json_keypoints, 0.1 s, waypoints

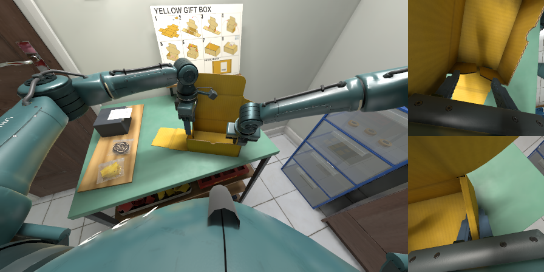R 493 -95 786, 38 -1 -93, -5 -100 0, 12. L 504 102 848, 0 0 -100, -100 5 0, 65. Base. Head 6 47. Camera 107 7 1217, 68 7 -73, 10 -100 0
{"right": {"points": [447.7, -93.0, 897.3, 493.6, -78.5, 786.2, 492.1, -110.6, 786.0]}, "left": {"points": [503.8, 101.6, 967.8, 461.3, 104.0, 847.8, 546.3, 99.8, 847.8]}, "base": [0.0, 0.0, 0.000], "head": [0.100, 0.822]}

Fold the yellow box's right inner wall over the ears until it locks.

{"right": {"points": [449.5, -93.7, 878.6, 493.5, -80.7, 766.9, 492.3, -108.4, 766.6]}, "left": {"points": [502.6, 102.8, 956.1, 458.8, 104.8, 836.6, 543.9, 100.7, 835.7]}, "base": [-0.1, -0.1, 0.000], "head": [0.096, 0.821]}
